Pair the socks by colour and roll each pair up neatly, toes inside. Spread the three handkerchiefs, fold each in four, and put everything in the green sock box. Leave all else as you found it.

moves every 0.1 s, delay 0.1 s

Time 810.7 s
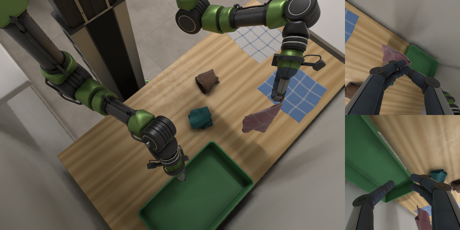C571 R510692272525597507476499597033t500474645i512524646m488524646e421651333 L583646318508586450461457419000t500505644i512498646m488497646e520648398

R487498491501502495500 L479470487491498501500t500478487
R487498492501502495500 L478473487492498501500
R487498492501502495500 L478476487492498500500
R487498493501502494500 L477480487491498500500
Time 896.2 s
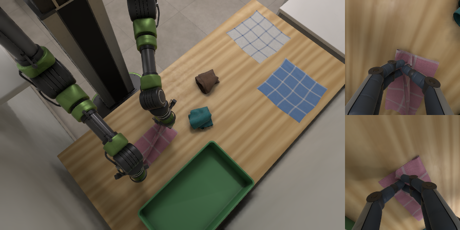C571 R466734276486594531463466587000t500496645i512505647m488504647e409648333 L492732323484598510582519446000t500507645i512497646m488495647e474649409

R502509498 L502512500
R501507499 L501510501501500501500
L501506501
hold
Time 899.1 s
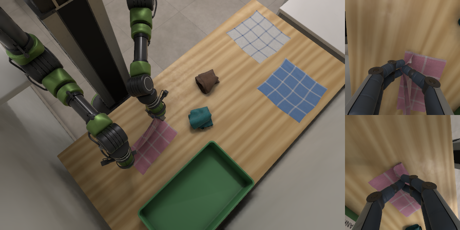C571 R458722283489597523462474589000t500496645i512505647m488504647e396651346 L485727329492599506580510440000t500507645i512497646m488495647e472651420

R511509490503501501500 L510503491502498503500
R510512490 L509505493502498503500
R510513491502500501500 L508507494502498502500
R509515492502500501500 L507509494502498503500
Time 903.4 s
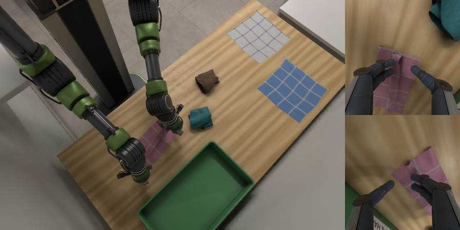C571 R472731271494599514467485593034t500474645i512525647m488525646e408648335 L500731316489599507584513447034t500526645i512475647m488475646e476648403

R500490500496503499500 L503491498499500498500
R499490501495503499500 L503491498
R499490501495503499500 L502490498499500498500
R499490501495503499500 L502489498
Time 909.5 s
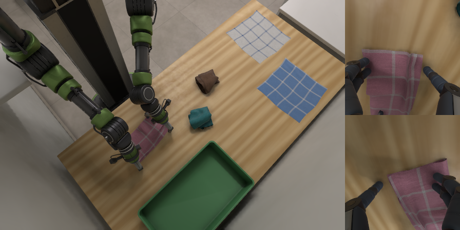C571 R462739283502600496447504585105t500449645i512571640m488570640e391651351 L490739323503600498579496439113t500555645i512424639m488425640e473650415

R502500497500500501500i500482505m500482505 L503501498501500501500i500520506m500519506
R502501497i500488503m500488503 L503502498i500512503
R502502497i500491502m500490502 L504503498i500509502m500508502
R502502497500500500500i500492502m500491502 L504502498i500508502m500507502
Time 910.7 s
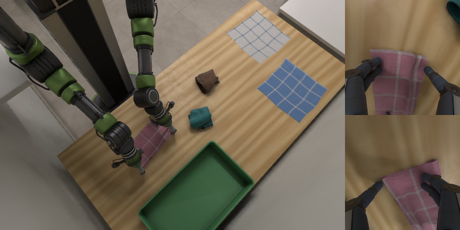C571 R464739280500600499447501585082t500449645i512548647m488547647e394651348 L493739321501600499579499439090t500555645i512447647m488449647e473650411

R502500497m500501500 L503501499500500500500i500503500m500501500
R502500497i500500499 L503501499m500499500
R502500497i500501500m500502500 L503501499i500502500
R501500497 L504501499i500501500m500498500
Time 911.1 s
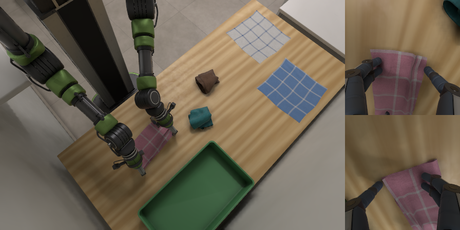C571 R465739279500600499447501585082t500449645i512548647m488548647e395651347 L494739320501600500579499439089t500555645i512448647m488449647e474650410

R501500497 L504501499
R501501497i500501500 L503501499i500501500m500499500
R502501497 L503501498i500501500m500499500
L503501498i500501500
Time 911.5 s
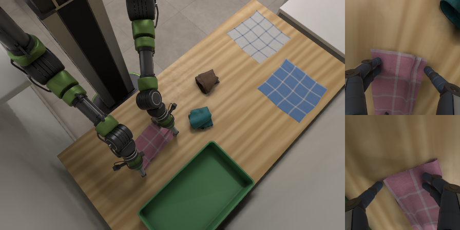C571 R466739277501600498447502585084t500449645i512550647m488550647e396651346 L495739319501600500579499439091t500555645i512448647m488447647e474649409

R501500499 L503501498i500501500
Rm500499500 L503501499i500501500
L502501499i500501500m500501500
R500501500 Li500500501
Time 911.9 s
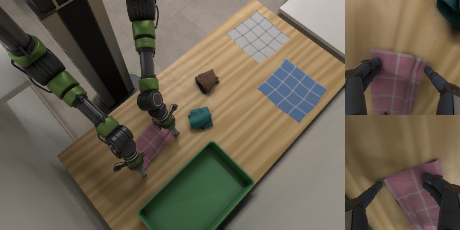C571 R466739277501600499447502585085t500449645i512550647m488550647e397651346 L497739318501600500579499439092t500555645i512447646m488445647e474649408

Ri500499500 L501501500m500502500
Li500501500
hold
hold
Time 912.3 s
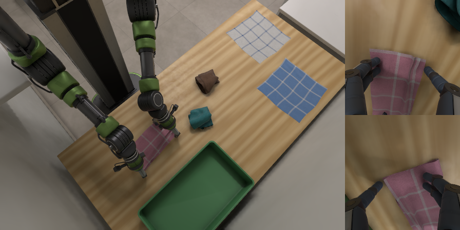C571 R466739277501600499447502585085t500449645i512551647m488551646e397651346 L497739318501600500579499439093t500555645i512445646m488446646e474649407

hold
Ri500498500 L498499503497500496500t500491500i500509500m500509500
Rm500498500 L496497504494500493500t500497500i500503500m500502500
L494496505493500492500t500489500i500510500m500509500
Ri500498500 L494497505494500493500t500495500i500506500m500506500
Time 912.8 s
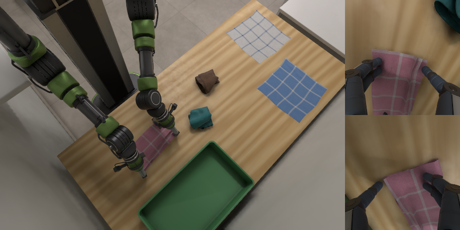C571 R466739277500600499447501585085t500449645i512550646m488550646e397651346 L496738318506600495579492439082t500549646i512451646m488450646e473650411

Rm500498501 L495499505t500495500i500506500
L496500504t500498500i500502500
L497501503t500488499i500509500m500509500
L497501503t500498500i500502501m500503501
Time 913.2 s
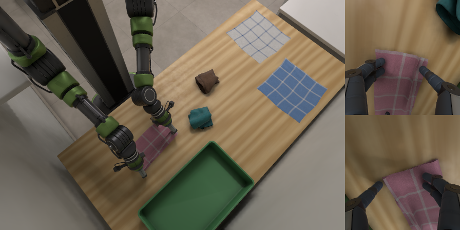C571 R466739277501600498447502585084t500449645i512549646m488550647e397651346 L495738319509599492579488439071t500544646i512456646m488456646e473650413

Ri500500501 L497501503501500501500t500501500
Ri500501500m500497500 L498502502502500503500
L500504501504500505500m500499500
L501505500505500507500i500498500
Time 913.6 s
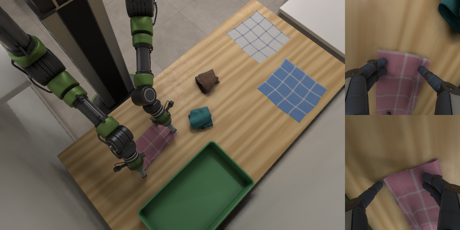C571 R466739277501600499447502585084t500449645i512549647m488550647e397651346 L494738320507600494579490439066t500542645i512459647m488459647e473650413

L501504500505500507500m500498500
L500504501504500505500i500497500
Lm500498500
L499502502501500501500
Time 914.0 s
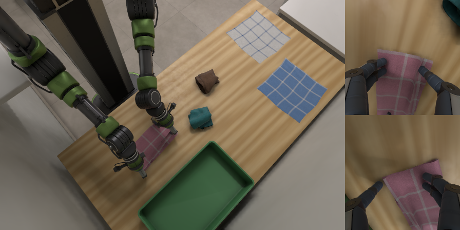C571 R466739277501600499447502585084t500449645i512550646m488550646e397651346 L495739319500600500579500439067t500543645i512458646m488459647e474649410

Lm500498500
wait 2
L500501501t500509500i500489500m500490500
Ri500501501 L501501500t500512500i500486500m500487500
Rm500498501 L503502500t500512500i500486500m500487500
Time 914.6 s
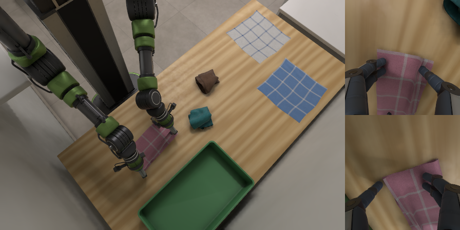C571 R466739277501600498447502585084t500449645i512550646m488550646e397651346 L494739319500600500579500439071t500545645i512456646m488456647e474649409

L503502499t500508500i500490500
L503501499
Rm500499500 L502501499t500495500i500503500m500503500
L502502500t500484500i500513500m500513500
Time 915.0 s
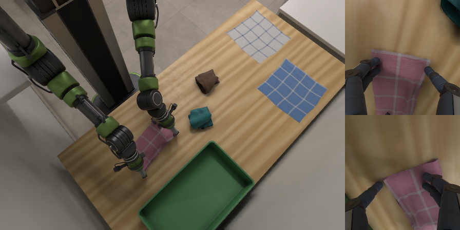C571 R466739277500600499447502585084t500449645i512550647m488550647e397651346 L496739319499600500579501439095t500556646i512444647m488444647e474649408

Ri500501500 L502502500t500474498i500522500m500521500
Lt500474497i500523499m500521499
Li500519499m500517499
Ri500501499 Lt500491499i500514499m500513499
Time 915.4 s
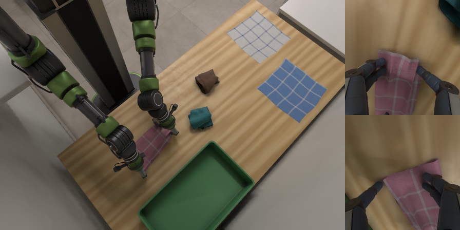C571 R466739277501600498447502585084t500449645i512550647m488549647e397651346 L496739318499600500579501439055t500533644i512460646m488461646e474649408

Li500509499
L500501501t500499501i500506500
hold
Lt500501501i500501501m500502501
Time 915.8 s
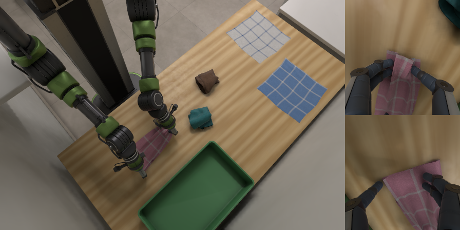C571 R466739277501600499447502585084t500449645i512551646m488550647e397651346 L496739318499600500579501439034t500524644i512474645m488472645e474649408

Ri500499500
Lt500502501
Li500500501
Rm500499500 Lt500503501i500498501m500498501
Rm500500501 Lt500512502i500488502m500489502
Rm500501500 L500502501t500524501i500477501m500478501
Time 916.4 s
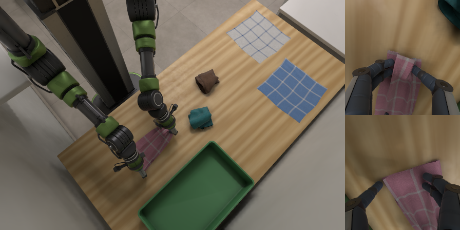C571 R466739277501600498447502585084t500449645i512550646m488550647e397651346 L496739318500600500579500439040t500529645i512473646m488471647e474649408

Rm500501500 L500502501t500526500i500473500m500475500
Rm500500499 Lt500522499i500476499m500477499
Rm500500501 Lt500515498i500481498m500483498
Rm500500501 Lt500510498i500487498m500488498
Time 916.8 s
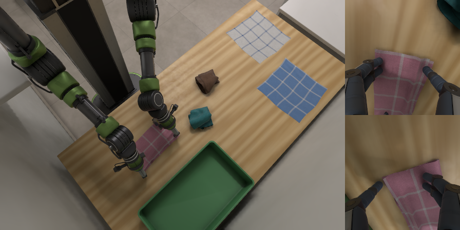C571 R466739277501600498447502585084t500449645i512550646m488550646e397651346 L496739318499600500579501439094t500557645i512446646m488445647e474649408

Ri500500501 Li500491499
Lt500497501i500503501m500502501
L500501501t500489502i500512502m500509502
Lt500482502i500517502m500515502
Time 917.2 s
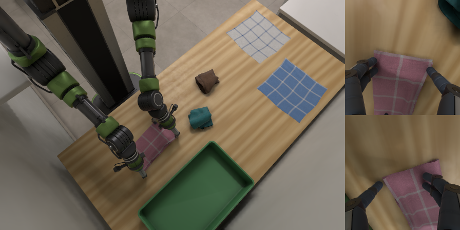C571 R466739277501600498447502585084t500449645i512550647m488550647e397651346 L496739318500600500579500439098t500558645i512443646m488442646e474649408

Lt500479500i500518501m500519501
Lt500486499m500514500
Rm500500499 L501502501t500492499i500510499m500511499
Lt500495499i500510499m500510499
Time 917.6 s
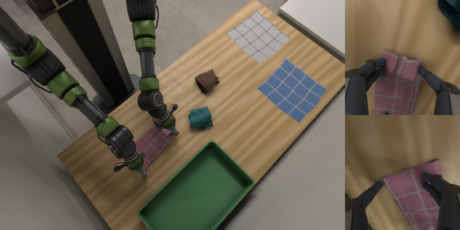C571 R466739277501600498447502585084t500449645i512550647m488550647e397651346 L496739318499600500579501439064t500539645i512458647m488457646e474649408

Ri500500499 L501501500t500497500
L501500500i500506500
Lt500498500m500504500
Rm500500501 L501501500t500499500
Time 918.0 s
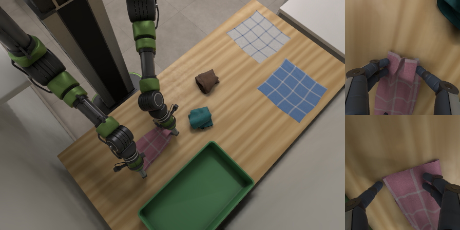C571 R466739277501600498447502585084t500449645i512550646m488550646e397651346 L497739318499600500579501439055t500536645i512465646m488464646e474649407

Ri500500501
hold
Lm500501501
hold
L501501500
Rm500501500
hold
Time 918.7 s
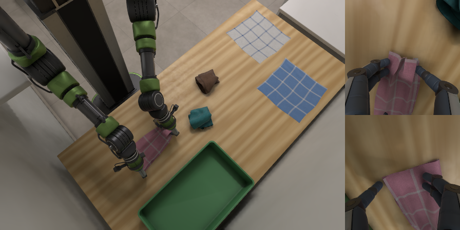C571 R466739277501600498447502585084t500449645i512550647m488550647e397651346 L497739318499600500579501439053t500535645i512466646m488465646e474649407

hold
Lt500501500
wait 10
L500500501500500499500m500501500
L500498501t500503501i500496501m500498501
L500495501t500507501i500492501m500494501
L500491500t500507500i500491500m500493500
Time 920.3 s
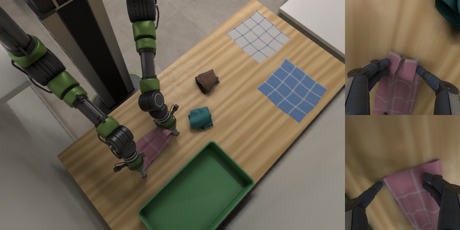C571 R466739276501600498447502585084t500449645i512550647m488550647e397651346 L497739318500600500579501439059t500539646i512463647m488463647e474649407

L500489500t500505500
L500488500
L501488500i500499500
L501488499m500499500
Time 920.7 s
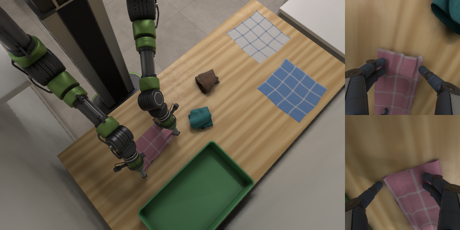C571 R466739276501600498447502585085t500449645i512550647m488550647e397651346 L497736318500600500579500439069t500544646i512457647m488458647e474649408

L502488499501500501500
L502488498
L503489498501500501500
L502490498501500501500
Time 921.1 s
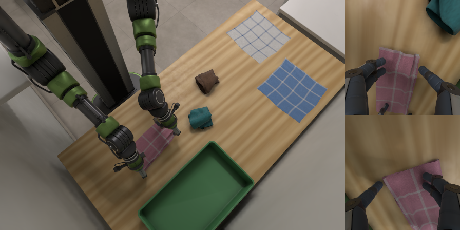C571 R466739277501600498447502585085t500449645i512550647m488550647e397651346 L498732317499600501579501439069t500544646i512457647m488457647e474649409

L502491498
Ri500499499 L501493498
hold
L500498500
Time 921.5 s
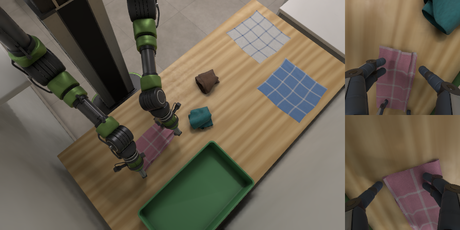C571 R466739276501600498447502585084t500449645i512549646m488550646e397651346 L499729316498600502579502439069t500544646i512457647m488457647e475649408

Ri500500501
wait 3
Ri500501500 L500500501500500501500t500495500i500505500m500505500
L501500500501500501500t500488500i500512500m500512500
Rm500500501 L502501499501499502500t500488500i500512500m500512500
